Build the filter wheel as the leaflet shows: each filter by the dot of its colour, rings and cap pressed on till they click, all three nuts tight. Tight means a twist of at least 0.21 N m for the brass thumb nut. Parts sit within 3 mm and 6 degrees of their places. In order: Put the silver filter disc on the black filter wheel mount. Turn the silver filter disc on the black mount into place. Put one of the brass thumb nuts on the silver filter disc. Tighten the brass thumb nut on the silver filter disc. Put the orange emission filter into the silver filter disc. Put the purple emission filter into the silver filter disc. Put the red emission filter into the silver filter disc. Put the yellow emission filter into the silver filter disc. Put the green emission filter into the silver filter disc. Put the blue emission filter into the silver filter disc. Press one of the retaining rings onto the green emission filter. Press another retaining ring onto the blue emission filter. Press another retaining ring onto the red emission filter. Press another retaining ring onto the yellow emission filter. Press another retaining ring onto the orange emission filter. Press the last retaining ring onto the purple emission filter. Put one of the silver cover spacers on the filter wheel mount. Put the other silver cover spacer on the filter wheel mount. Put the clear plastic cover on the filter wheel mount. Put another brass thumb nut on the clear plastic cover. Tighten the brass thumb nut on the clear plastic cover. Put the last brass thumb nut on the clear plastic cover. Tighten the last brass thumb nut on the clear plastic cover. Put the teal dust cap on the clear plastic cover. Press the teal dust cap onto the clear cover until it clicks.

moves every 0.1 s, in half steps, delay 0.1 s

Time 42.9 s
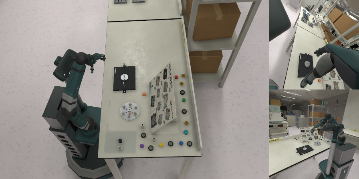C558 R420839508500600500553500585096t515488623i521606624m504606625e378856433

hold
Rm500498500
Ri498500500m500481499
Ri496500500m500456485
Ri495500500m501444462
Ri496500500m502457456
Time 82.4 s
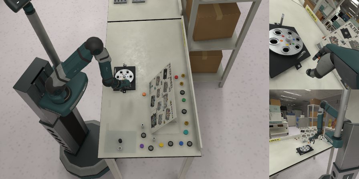C558 R462898496500600500591500541024t515520624i515574625m507543574e433757478

R502500499500500500500
hold
B500500501
B500500505
B500500510
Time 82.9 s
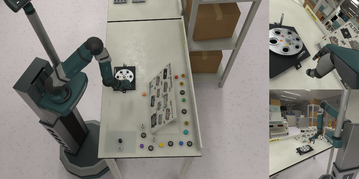C558 R462898496500600500591500541024t515520624i515574625m507543574e433757478

B500500516
B500500522
B500500527
B500500532
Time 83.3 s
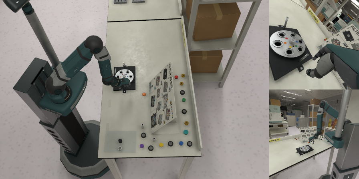C558 R460898500500600500589500545024t515520624i515574625m507543574e432757482

B500500537
B500500542
R498500501 B500500547
B500500552
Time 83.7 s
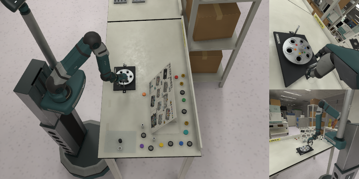C558 R454898513500600500583500555024t515520624i515574625m507543574e427757492

B500500557
B500500561
B501500564
B501500568
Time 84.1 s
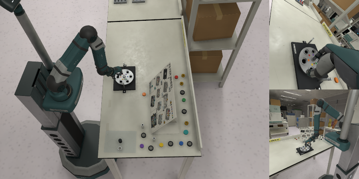C558 R443898529500600500573500569024t515520624i515574625m507543574e420757504

B500500571
B500500575
R498498501 B500500578
B500500580
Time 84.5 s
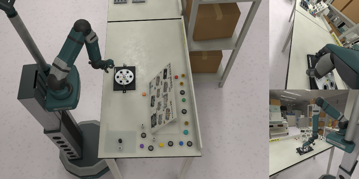C558 R428898544500600500559500581024t515520624i515574625m507543574e411757514

B500500582
B501500585
B501500587
B500500588
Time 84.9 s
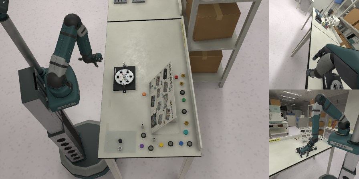C558 R405898559500600500538500593024t515520624i515574625m507543574e395757525

B500500588
B500500589
B500500590
B500500590
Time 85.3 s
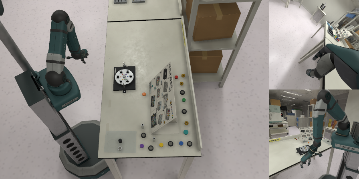C558 R373898568500600500509500600024t515520624i515574625m507543574e371757535

B500500589
R499500498 B500500588
B501500588
B501500586
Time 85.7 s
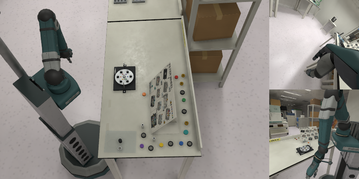C558 R347898569500600500487500599024t515520624i515574625m507543574e355757536

B500500584
B500500582
B500500579
B500500577
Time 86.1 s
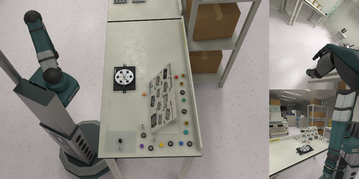C558 R319898564500600500463500593024t515520624i515574625m507543574e335757534

B500500574
B500500570
B500500566
B500500563
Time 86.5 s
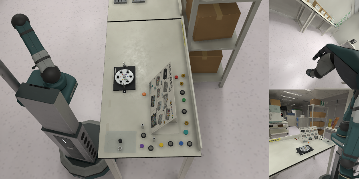C558 R294898552500600500441500581024t515520624i515574625m507543574e315757526

B501499559
B501499555
R501500502 B500499550
B500499545
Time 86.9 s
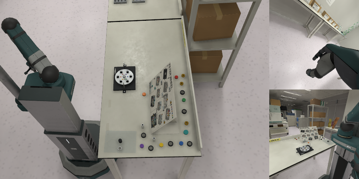C558 R279898541500600500429500570024t515520624i515574625m507543574e305757518

B500499539
B500499534
B500499530
B500499525
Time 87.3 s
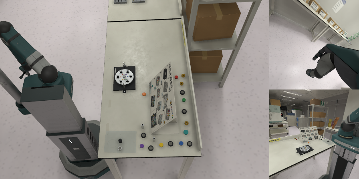C558 R270898532500600500422500562024t515520624i515574625m507543574e299757514

B500499519
B500499513
R501500502 B500499508
B501499502
